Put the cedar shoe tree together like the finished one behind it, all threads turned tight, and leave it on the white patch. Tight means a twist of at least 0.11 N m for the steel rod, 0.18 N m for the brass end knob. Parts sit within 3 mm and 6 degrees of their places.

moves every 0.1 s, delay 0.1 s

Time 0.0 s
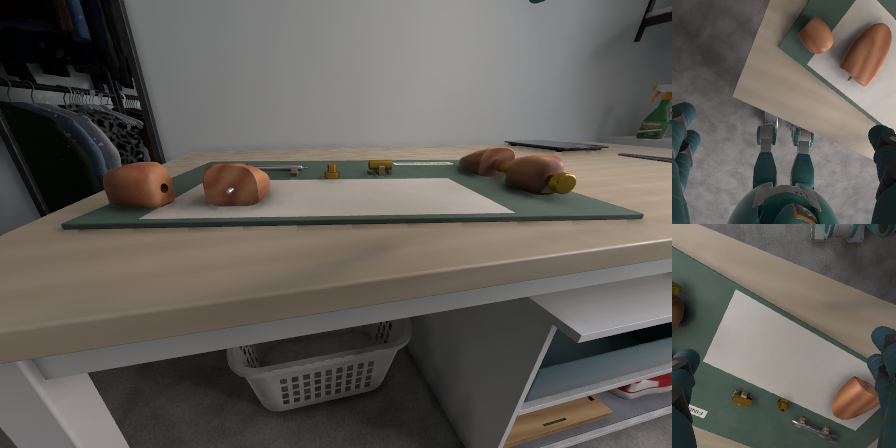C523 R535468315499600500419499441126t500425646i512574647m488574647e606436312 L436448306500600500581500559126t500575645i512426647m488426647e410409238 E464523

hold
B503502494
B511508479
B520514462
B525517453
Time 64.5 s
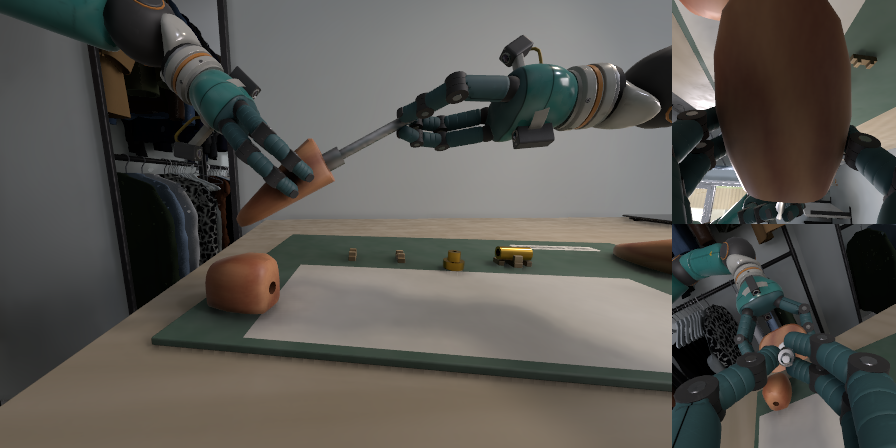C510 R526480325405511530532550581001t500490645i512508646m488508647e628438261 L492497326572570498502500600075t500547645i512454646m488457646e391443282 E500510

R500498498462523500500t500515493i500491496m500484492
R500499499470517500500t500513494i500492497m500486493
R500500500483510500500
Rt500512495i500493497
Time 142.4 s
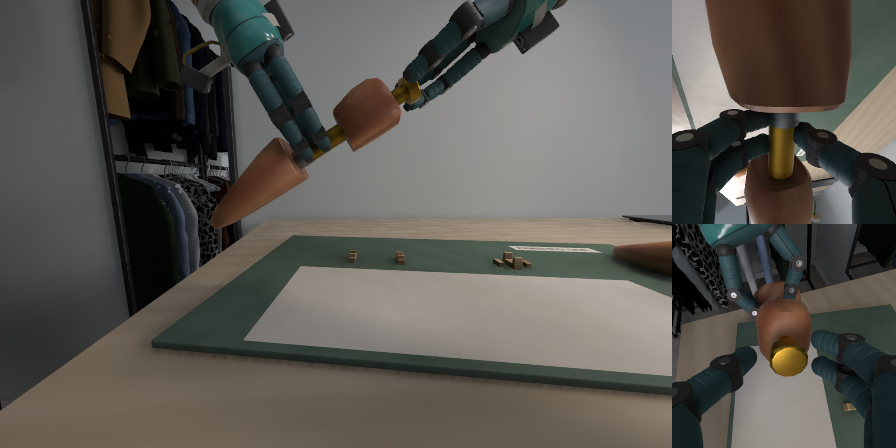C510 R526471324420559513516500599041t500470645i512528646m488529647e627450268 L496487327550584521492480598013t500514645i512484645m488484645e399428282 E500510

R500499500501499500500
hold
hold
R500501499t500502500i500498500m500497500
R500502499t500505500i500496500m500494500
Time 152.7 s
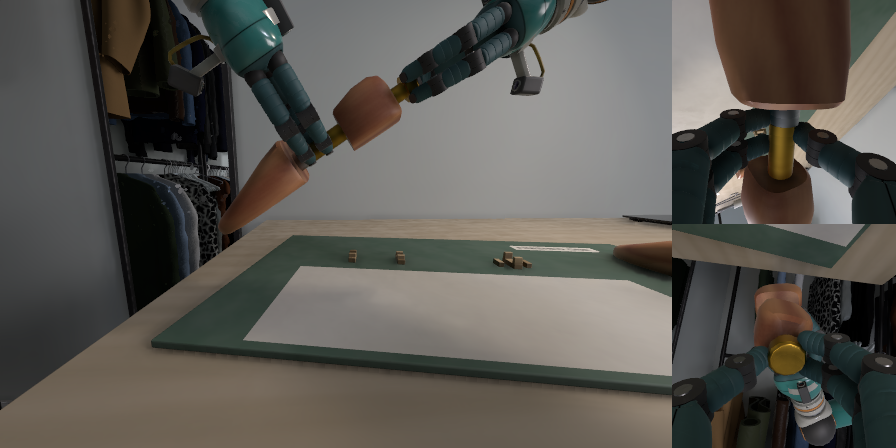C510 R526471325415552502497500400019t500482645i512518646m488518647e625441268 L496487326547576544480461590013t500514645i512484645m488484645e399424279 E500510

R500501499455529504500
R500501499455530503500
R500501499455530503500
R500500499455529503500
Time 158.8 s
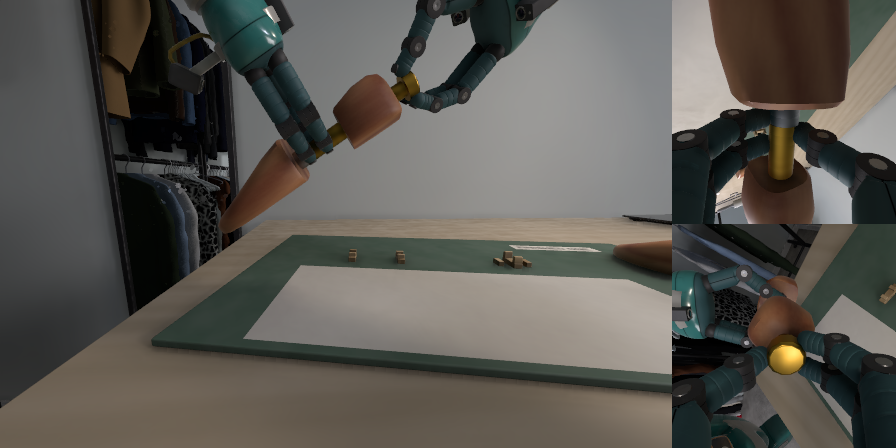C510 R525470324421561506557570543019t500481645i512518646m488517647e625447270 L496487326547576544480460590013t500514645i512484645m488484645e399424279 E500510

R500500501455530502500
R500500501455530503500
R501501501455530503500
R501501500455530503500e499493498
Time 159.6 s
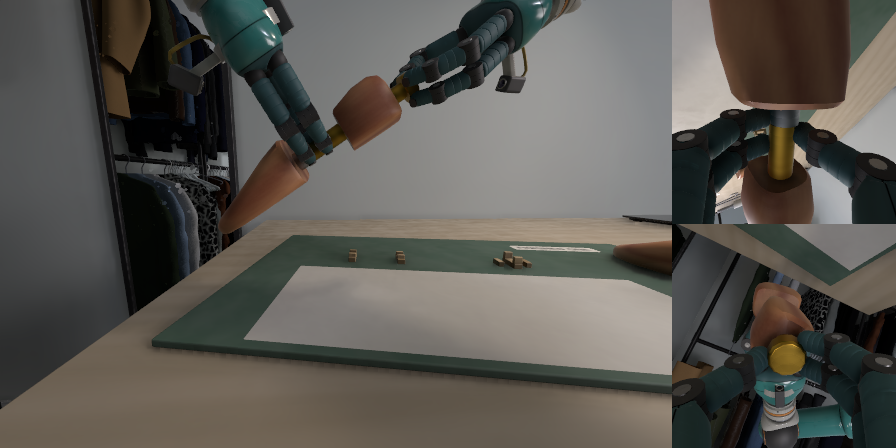C510 R525471325416554500515524404019t500482644i512518646m488517647e624442269 L496487326547576544480461590013t500514645i512484645m488484645e399424279 E500510

R501501499455529502500
R500501499455530502500e501491493
R500501499455530503500
R500500499455530503500
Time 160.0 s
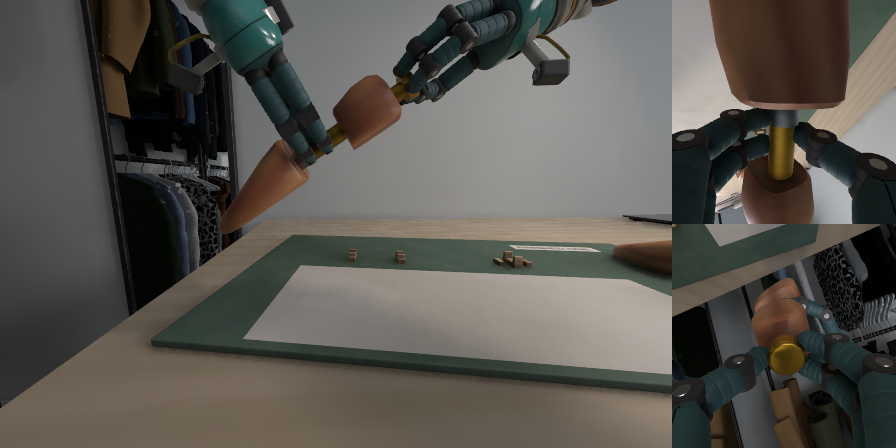C510 R526471325413550504472459413019t500482644i512518646m488517647e625439267 L496487326547576544480460590013t500514645i512484645m488484645e399424279 E500510

R500500498455529503500
R500500498455529503500
R500501499454530503500
R500501499455529502500e498487494
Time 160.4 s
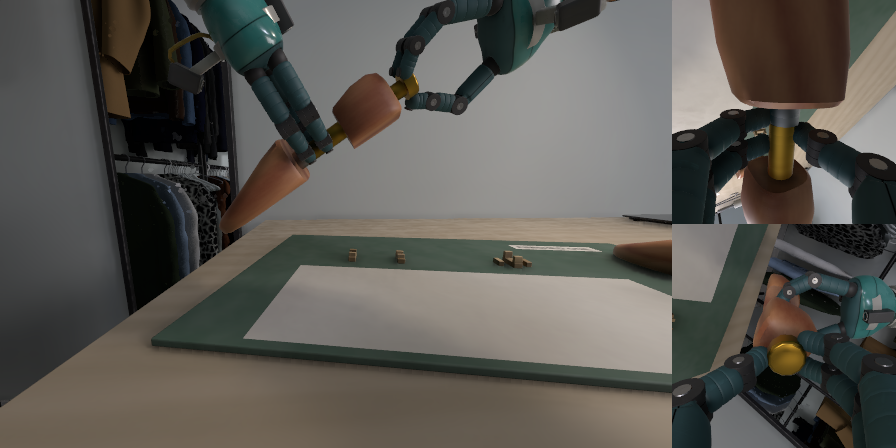C510 R526471324413549510450417476019t500482644i512518646m488517647e625436264 L496487326547576544480460590013t500514645i512484645m488484645e399424279 E500510

R500500499462525502500
R499499499471519502500
R500500499484511501500
hold
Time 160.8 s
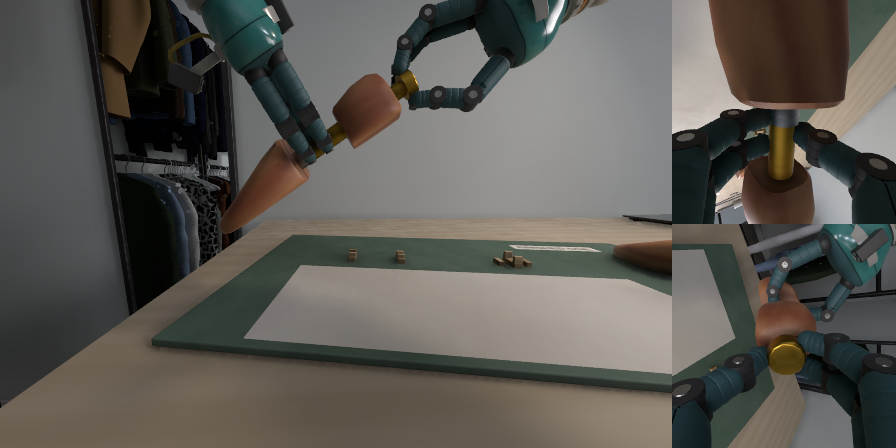C510 R525471324415551513454416527019t500482645i512518646m488517647e625432262 L496487326547576544480460590013t500514645i512484645m488484645e399424279 E500510

R500500500499500500500
hold
hold
R500500499501499499500t500515494i500487495m500487495
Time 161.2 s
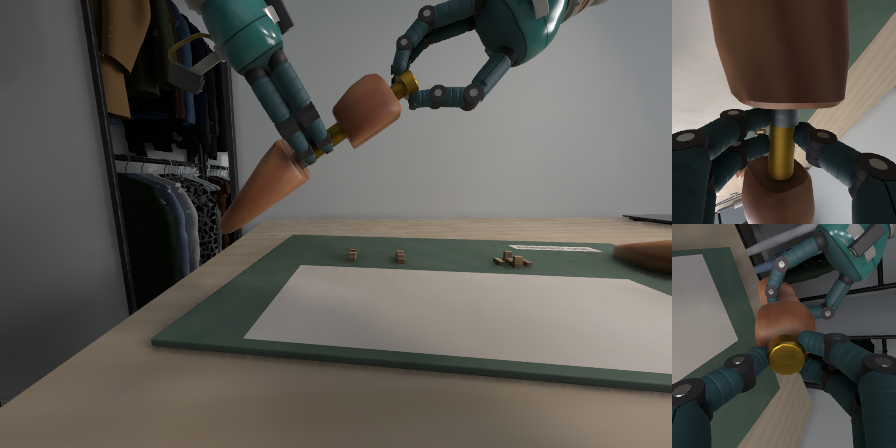C510 R525471324415551512454416528019t500482645i512518646m488517647e625432262 L496487326547576544480460590013t500514645i512484645m488484645e399424279 E500510

R500500499503498499500t500505499i500496499m500495499
R500500500507496500500t500499500i500501500m500501500
R500501500513491499500t500498500i500502500m500502500
R500500500526482498500t500497500i500503500m500503500
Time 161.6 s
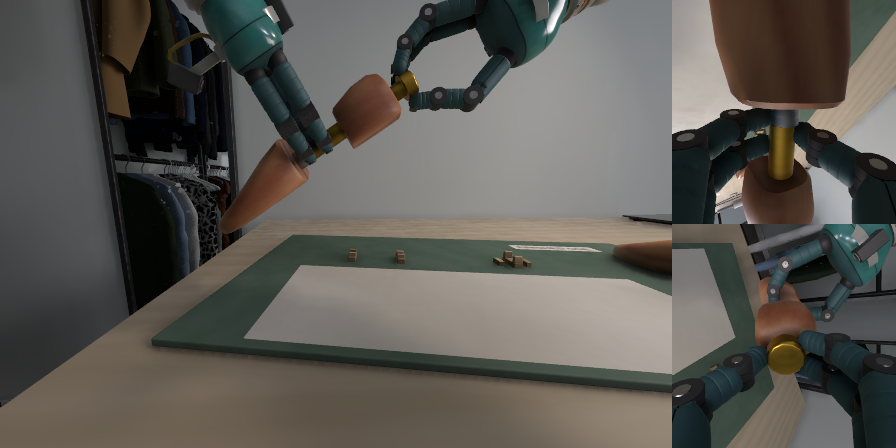C510 R526471324415551512451414515023t500479645i512520647m488519647e625433262 L496487326547576544480460590013t500514645i512484645m488484645e399424279 E500510

R500500501539474497500t500496500i500504500m500504500
R500500501544470497500t500494500i500505500m500508500
R500500501546469497500t500496500e499507507
R500499501546470498500i500503500m500504500
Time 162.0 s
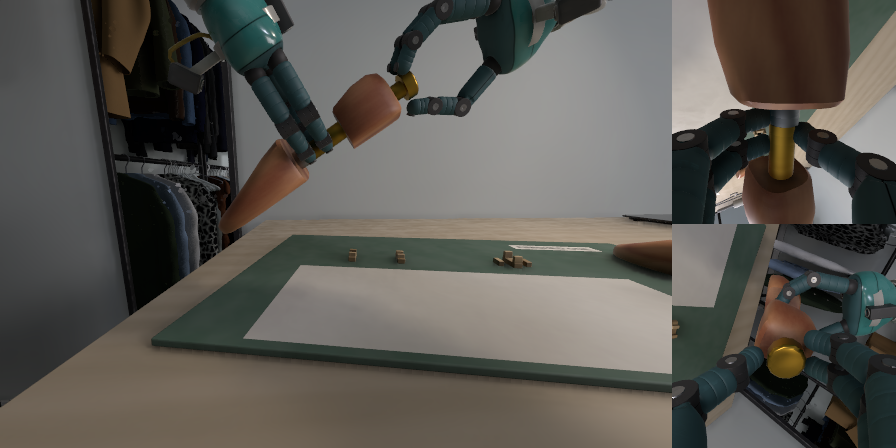C510 R526471324414550506456430444034t500474645i512524647m488525647e625437265 L496487326547576544480460590013t500514645i512484645m488485645e399424279 E500510

R499499501546470498500t500499500
R500500501546470497500
R500499500546470497500
R499499500546469497500e497503506
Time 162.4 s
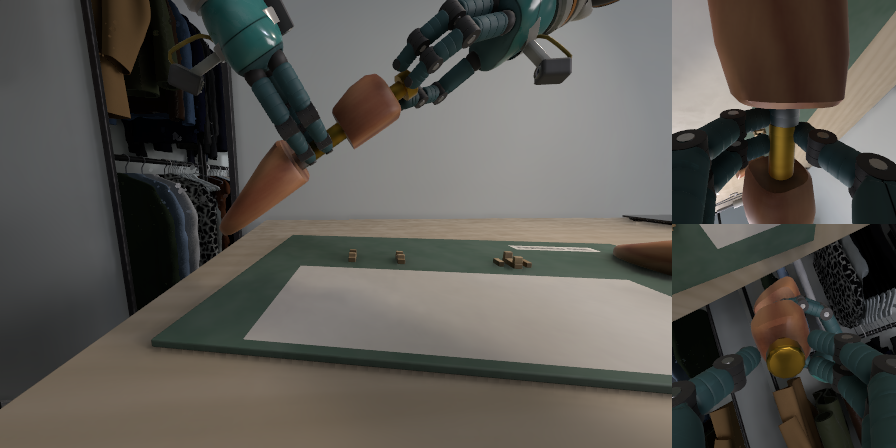C510 R525471324414552502491488401036t500473645i512526647m488527647e625441268 L496487326547576544480460590013t500514645i512484645m488484645e399424279 E500510

R499499500546469497500
R499499500545470497500
R500499500545470497500
R500499499546470497500
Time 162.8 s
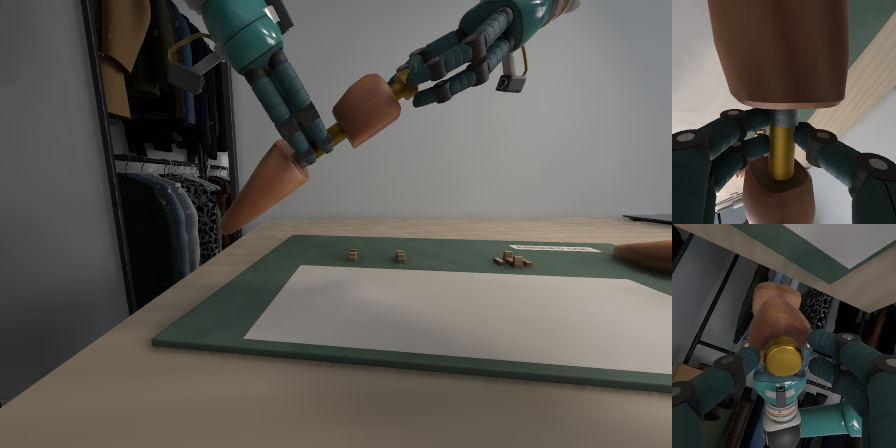C510 R525470325418557499536551422036t500473645i512526647m488527647e623443271 L496487326547576544480460590013t500514645i512484645m488484645e399424279 E500510

R499499499546470498500e500502501
R499499499546470498500
R500499499546470497500
R500500498546470497500
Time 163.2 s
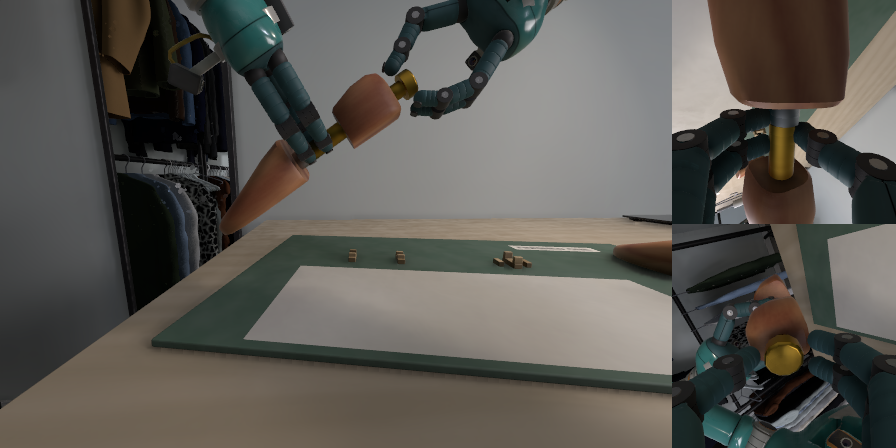C510 R525470324421561503560579493036t500473645i512526647m488527647e624445271 L496487326547576544479460590013t500514645i512484645m488484645e399424279 E500510

R500500498545470497500
R500500499545470497500e503505498
R500500499546469497500
R500500499546470497500
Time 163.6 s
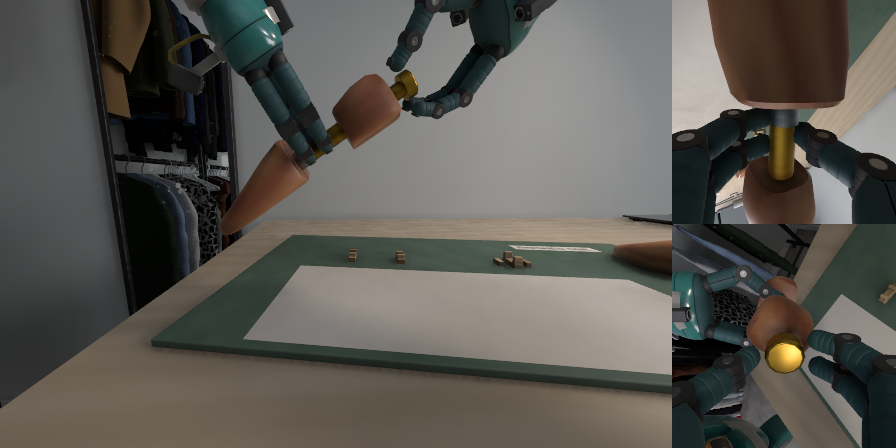C510 R525470324422562508549554568036t500473645i512526647m488527647e625447270 L496487326547576544480461590013t500514645i512484645m488484645e399424279 E500510

R501501499544471498500e505506495
R501500499538475498500
R500500499529481498500
R500500499516489499500
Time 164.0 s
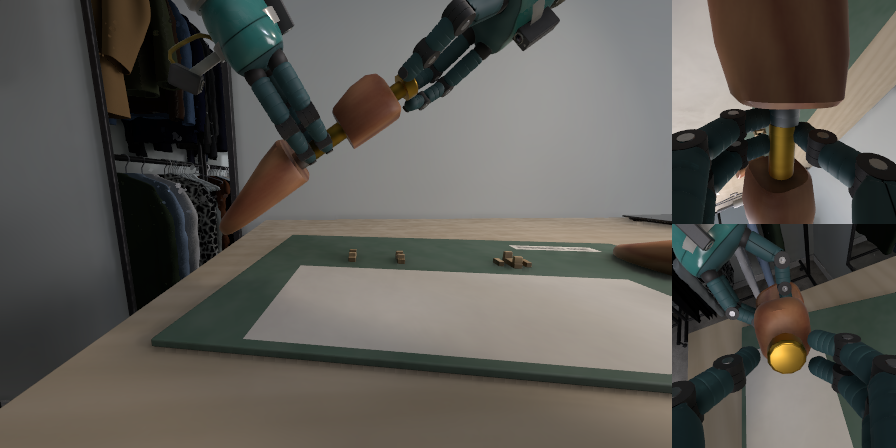C510 R525470324420559513518504598036t500473645i512526647m488527647e627450269 L496487326547576544480460590013t500514645i512484645m488484645e399424279 E500510

R500500500505496500500
hold
hold
Rt500504500i500496500m500495500
Ri500495500m500494500
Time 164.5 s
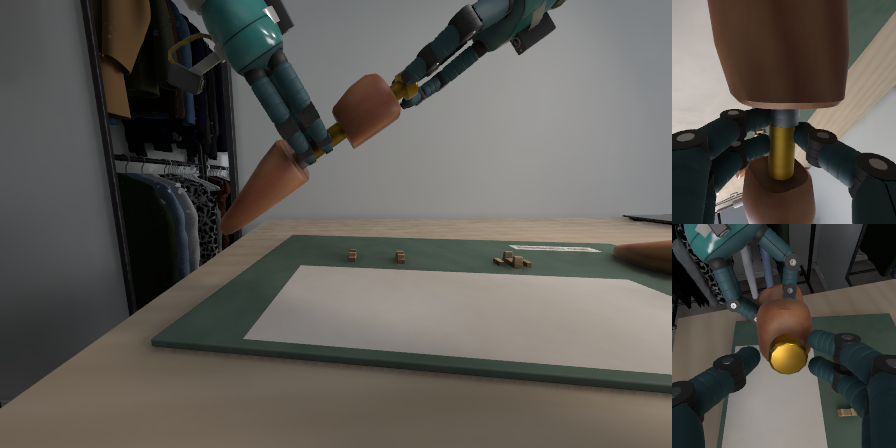C510 R525470324420559512515499599036t500473645i512526647m488527647e627450269 L496487326547576544480460590013t500514645i512484645m488484645e399424279 E500510

R500499500t500504500i500495500
Rt500504500i500495500m500494500
R500500500500501500500t500504500i500495500m500494500
R500500500499501500500t500504501i500495500m500494500
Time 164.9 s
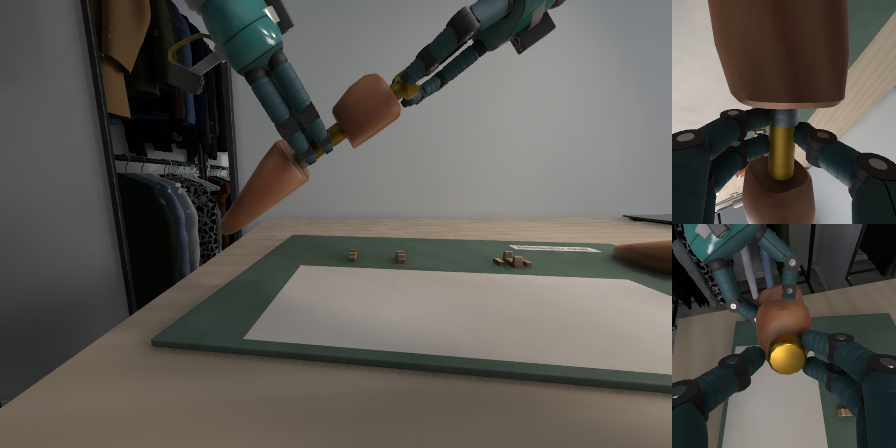C510 R525470324420559513515499599025t500478645i512520647m488520647e627450269 L496487326547576544480460590013t500514645i512484645m488484645e399424279 E500510

R500500499498501500500t500499501i500499500m500497500
R499500499495503500500t500507498i500494498m500494498
R499500500490507500500t500516493i500488495m500488495
R500500500484511501500t500522490i500484494m500484493
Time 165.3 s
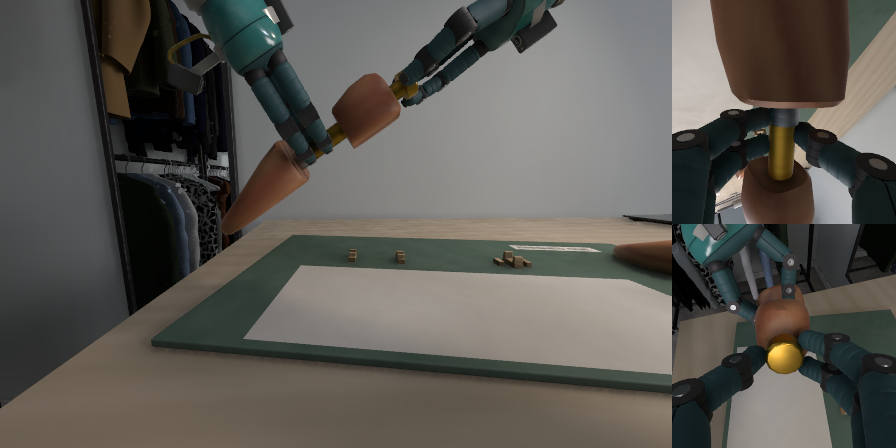C510 R525470324421559512519505598022t500479646i512518647m488517647e627450269 L496487326547576544480460590013t500514645i512484645m488484645e399424279 E500510

R500500500472519502500
R500500500461526503500t500521491i500483494m500483494e496491502
R499499500456530503500t500518493i500485495m500485495
R499499501455531503500t500514495i500488496m500488496
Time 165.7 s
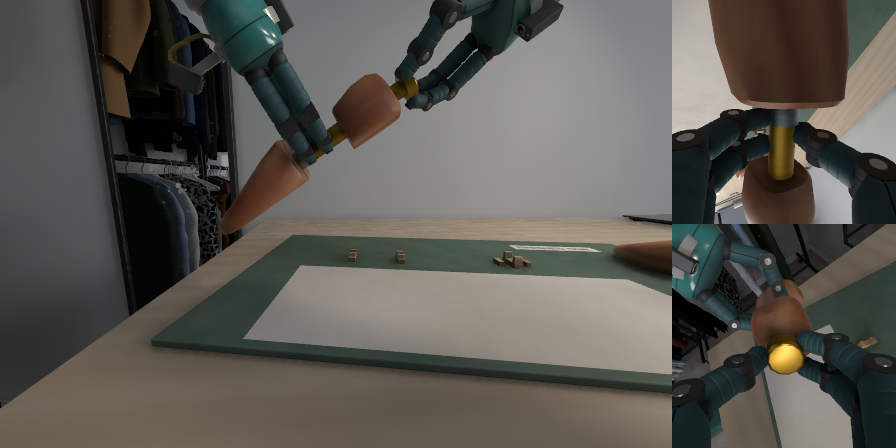C510 R525470324421561510546548575019t500481645i512518646m488517647e625447270 L496487326547576544480460590013t500514645i512484645m488484645e399424279 E500510

R500500501455530503500
R500500501456530503500
R500500501456530503500e497491500
R500500500455530503500
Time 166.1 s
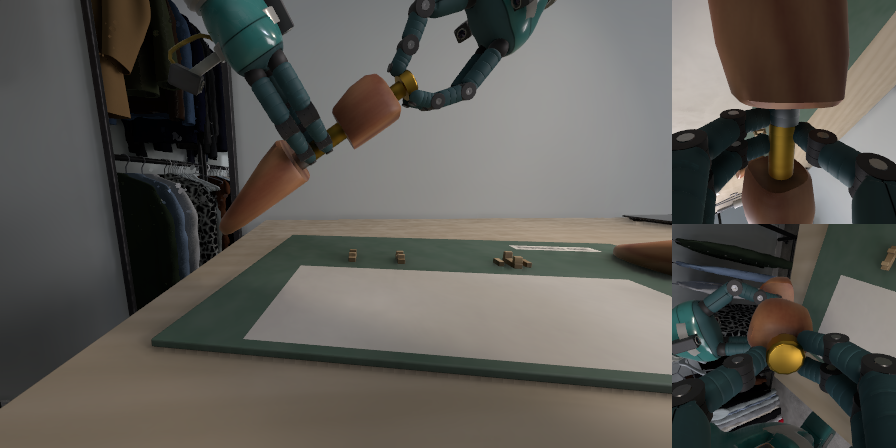C510 R525470324421561505561579504020t500480645i512518646m488517647e624444271 L496487326547576544480461590013t500514645i512484645m488484645e399424279 E500510

R500500500455531503500
R500501501455531502500
R501501501455530502500
R500501500456530503500
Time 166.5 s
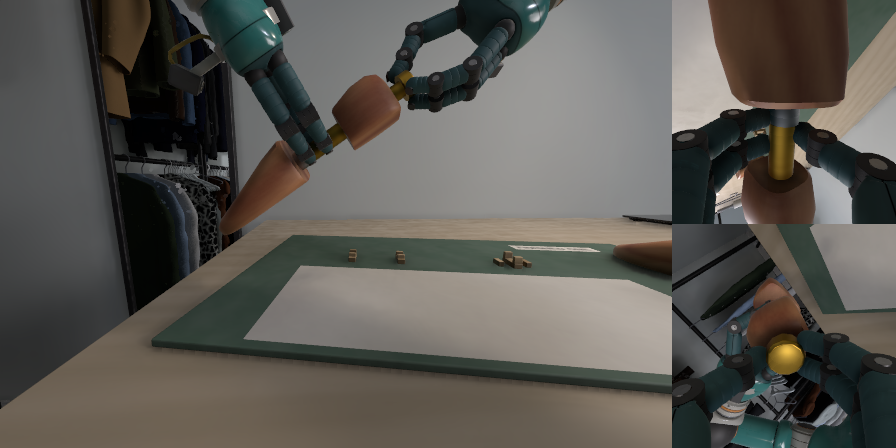C510 R525470325419559502541558430020t500480645i512518646m488517647e623442270 L496487326547576544480461590013t500514645i512484645m488484645e399424279 E500510

R500501500456530503500e501493495
R500501499455530503500
R501501499455530503500
R501501499455531503500
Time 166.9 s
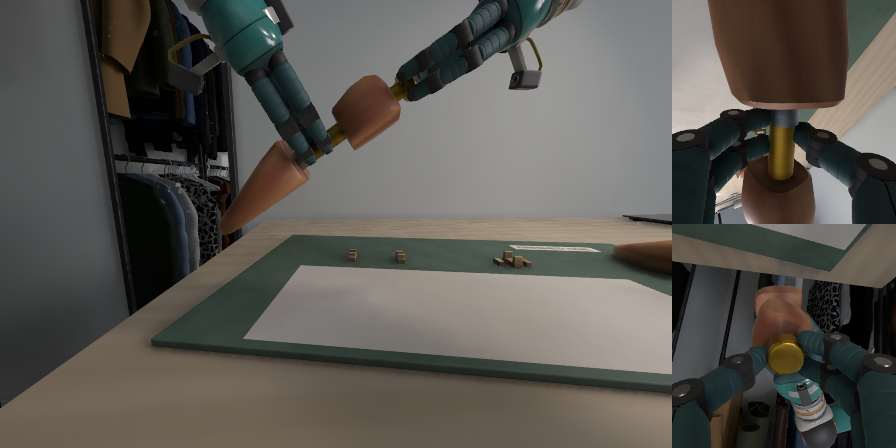C510 R525470325416554502498500400020t500480645i512518647m488517647e624440268 L496487326547577544480461590013t500514645i512484645m488484645e399424279 E500510

R500501499455530503500
R500501499455530503500
R500501499455530503500e500490494
R500501499456530503500
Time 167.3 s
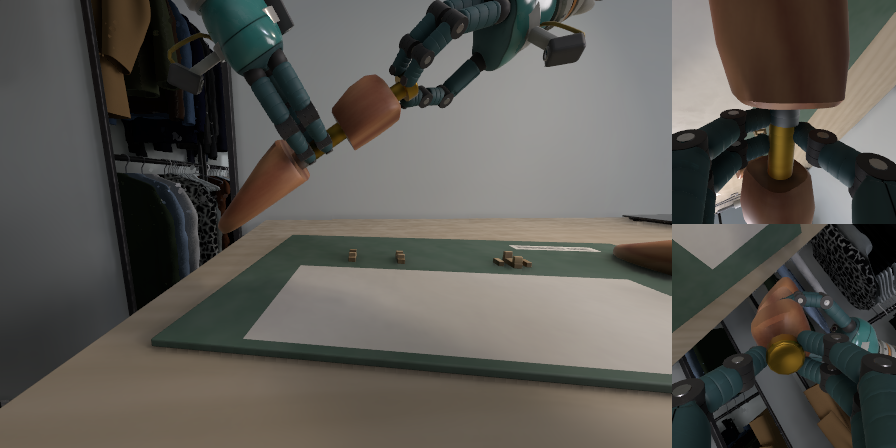C510 R525471324414552506459439432020t500480645i512518646m488517647e625437266 L496487326547577544480460590013t500514645i512484645m488484645e399424279 E500510

R500500499455530503500
R500501499456529503500
R499500499462526502500
R499500498471520501500
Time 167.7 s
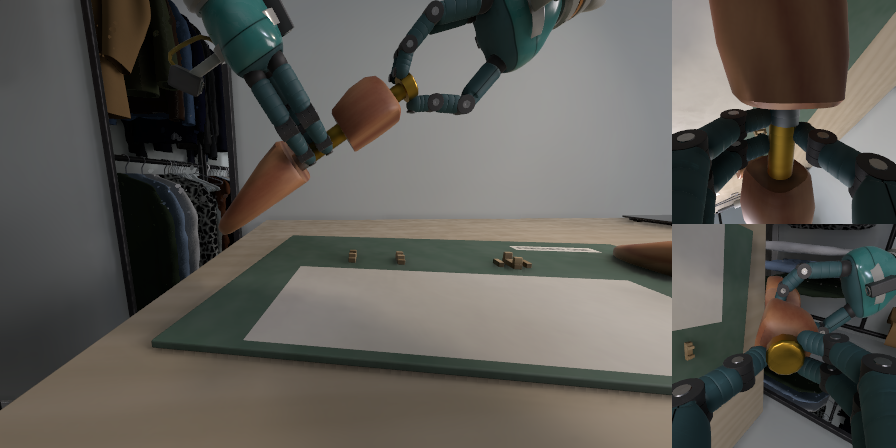C510 R525471324415552510448414504020t500480645i512518646m488517647e624433263 L496487326547577544480461590013t500514645i512484645m488484645e399424279 E500510

R500500499484511501500
Rt500516494
Rt500518493i500486495m500486495
Rt500520491i500484494m500484493
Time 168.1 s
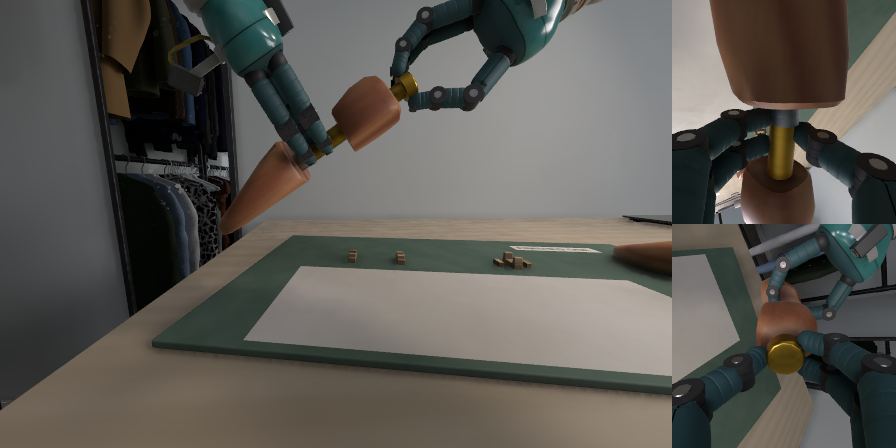C510 R525471324416552512452417528020t500481645i512518646m488517647e624433263 L496487326547577544480461590013t500514645i512484645m488484645e399424279 E500510

Rt500516494i500487496m500487496
Rt500505498i500496499m500496499
Rt500499500i500501500m500501500
Rt500498500i500502500m500502500
Rt500497500i500503500m500503500
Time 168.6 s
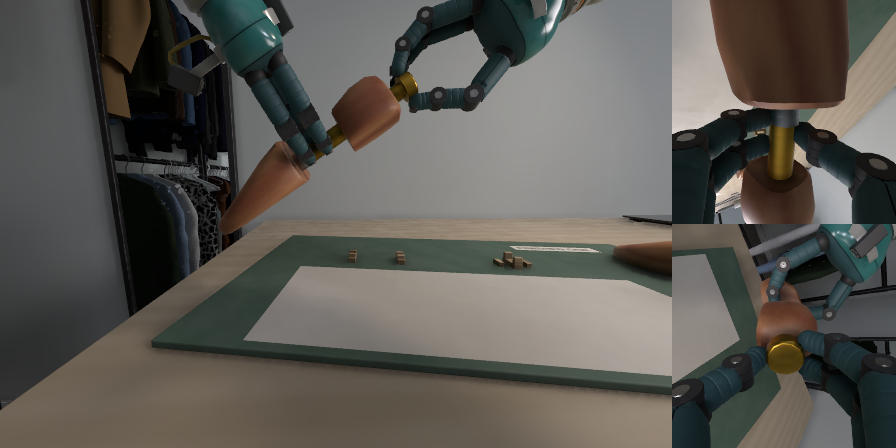C510 R525471324416552512452417527023t500479645i512520647m488518647e624433263 L496487326547576544480460590013t500514645i512484645m488484645e399424279 E500510

Rt500496500i500504500m500504500
Rt500492500i500508500m500510500
Rt500495500i500506500m500510499
Rm500506499
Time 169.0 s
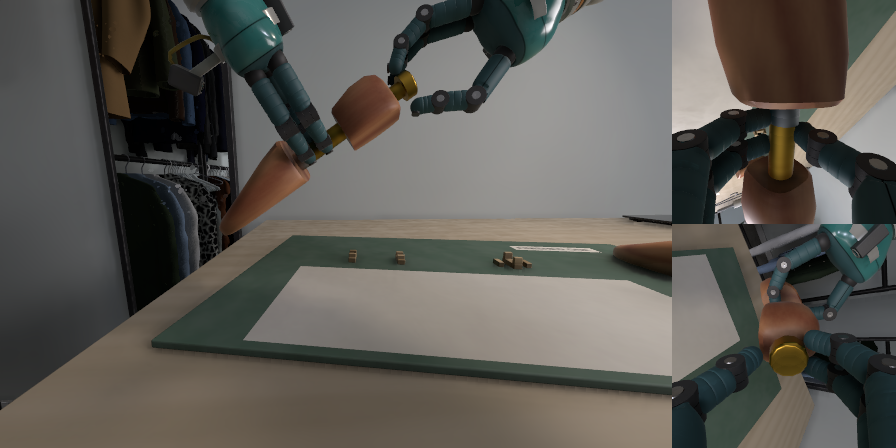C510 R525471324416553512452417528037t500472645i512526647m488526647e624433263 L496487326547576544480460590013t500514645i512484645m488485645e399424279 E500510

Rm500501500
Rm500499500
hold
Rm500499500
R502498499
R505496499 L501499499
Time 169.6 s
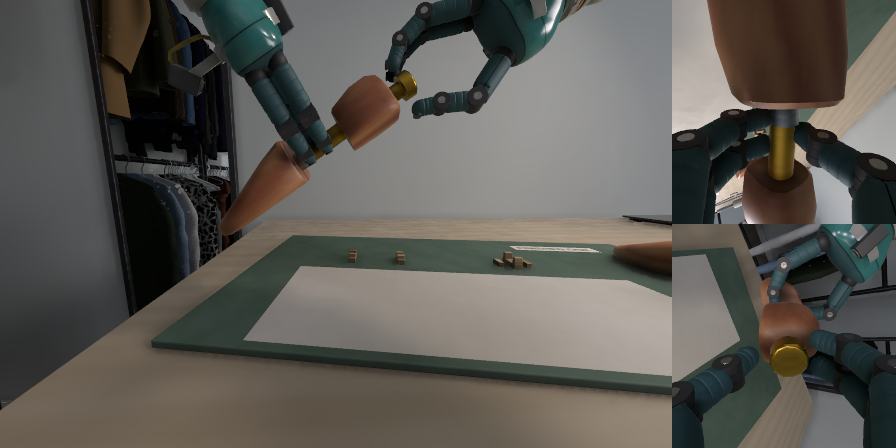C510 R525471324416553512452417528038t500472645i512527647m488528647e624433263 L496487326547576544480460590013t500514645i512484645m488485645e399424279 E500510

R508495499 L505501498499500503500
R511494499 L512504497499499506500
R512494499505498497500 L520508495499499510500
R513495498513494493500 L526512494498499514500e545494523
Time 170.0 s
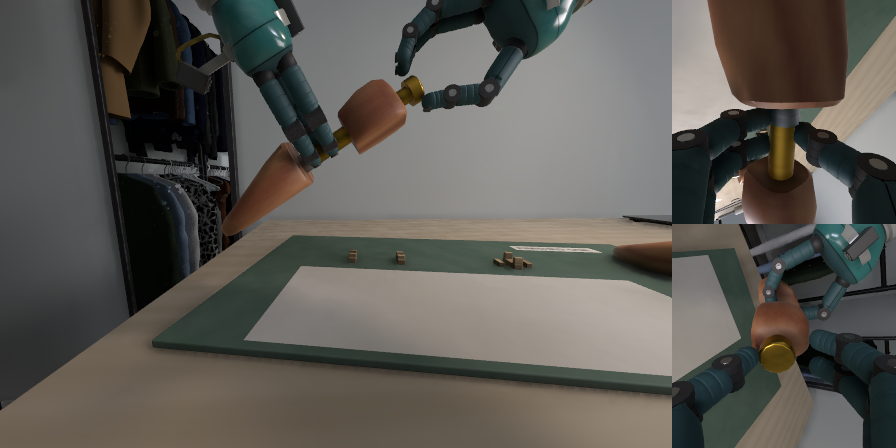C510 R529469324416553512451417527038t500472645i512527647m488527647e626433260 L499489326542580544481460590013t500514645i512484645m488485645e407421283 E500510

R519499497521490488500 L530515492497499516500t500468481m500528485
R525504497527487484500e510509487 L531516492497499517500
R526511497529484481500t500502500 L531516492497499517500
R525518496528482480500t500502500 L530518493496499516500
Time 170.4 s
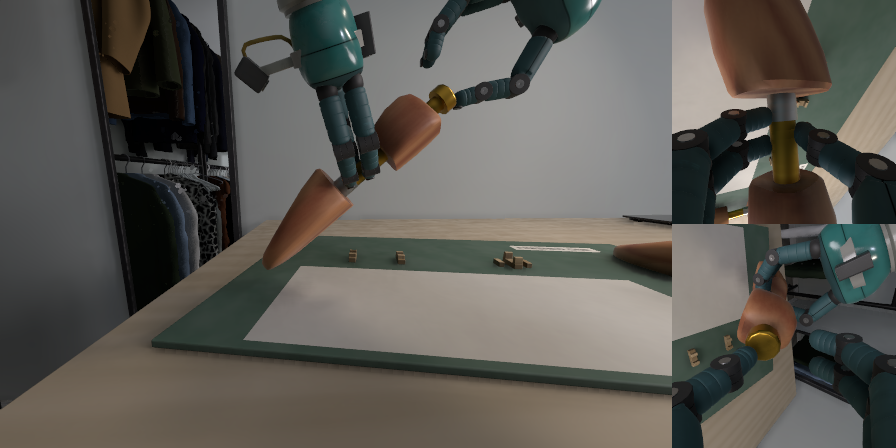C510 R538470323426564518434426491039t500471645i512527647m488527647e630436254 L512496322520589541489461591012t500514645i512485645m488486644e432419291 E500510

R523521497527480479500t500501500 L528520494496499516500
R521523497525479478500 L526520494497499515500
R519525496524478477500 L525522494497499511500
R518526496522478477500 L522524494498500507500
